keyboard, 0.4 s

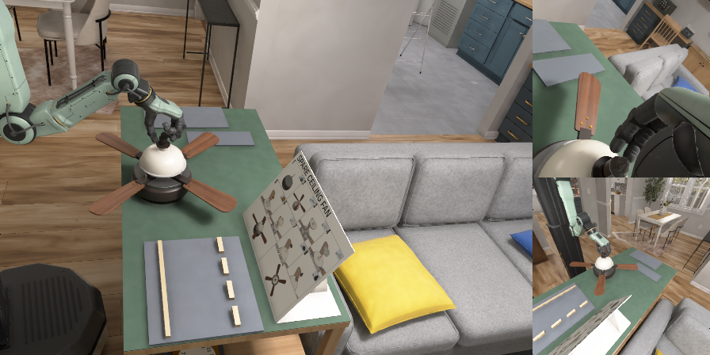R -195 800 1199, 0 100 -1, 83 1 56, 35, tips 19 29 148, 31 83 150, 8 83 150, -13 48 79. Base. Camera 1014, 10 60 79, 99 -16 0

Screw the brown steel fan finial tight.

> q35
